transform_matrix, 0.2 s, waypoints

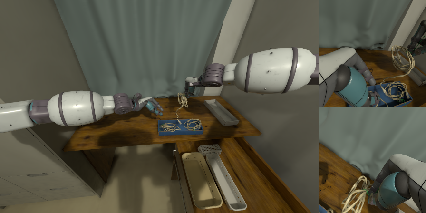R 796 -183 402, 25 5 -97, 95 19 26, 0, tips 19 49 153, 25 62 154, 9 56 79. L 711 -3 329, -6 -77 -64, -100 8 0, 8, tips 21 -38 153, 24 -79 155, 9 -54 93. Base. Head 0 36. Camera 173 1 751, 81 0 -58, 0 -100 0
right matrix: -0.199 0.947 0.251 0.796 0.980 0.193 0.049 -0.183 -0.002 0.256 -0.967 0.402; gripper: 0.000; thumb: 0.019 0.049 0.153; index: 0.025 0.062 0.154; middle: 0.009 0.056 0.079
left matrix: -0.052 -0.997 -0.064 0.711 -0.639 0.082 -0.765 -0.003 0.768 0.001 -0.641 0.329; gripper: 0.008; thumb: 0.021 -0.038 0.153; index: 0.024 -0.079 0.155; middle: 0.009 -0.054 0.093
base: 0.000 0.000 0.000
head: 0.002 0.620

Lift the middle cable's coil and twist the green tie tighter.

right matrix: -0.199 0.947 0.252 0.796 0.980 0.193 0.050 -0.184 -0.001 0.257 -0.967 0.404; thumb: 0.025 0.081 0.140; index: 0.031 0.036 0.141
left matrix: -0.054 -0.997 -0.062 0.711 -0.639 0.082 -0.765 -0.003 0.767 -0.001 -0.641 0.331; thumb: 0.022 -0.038 0.153
